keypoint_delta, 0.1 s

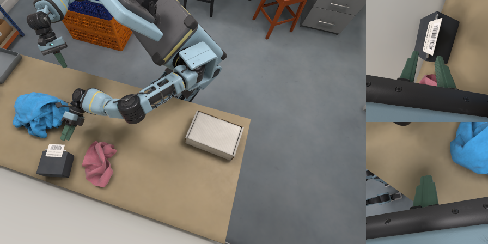R -583 892 696, 25 82 -52, -90 0 -44, 0. L -548 988 349, -36 32 -87, 0 94 35, 32. Base. Camera 1848, 1 92 40, 100 -1 0

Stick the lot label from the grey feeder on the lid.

R500501500504499502495499498 L498535501498464483501460499 B500500500
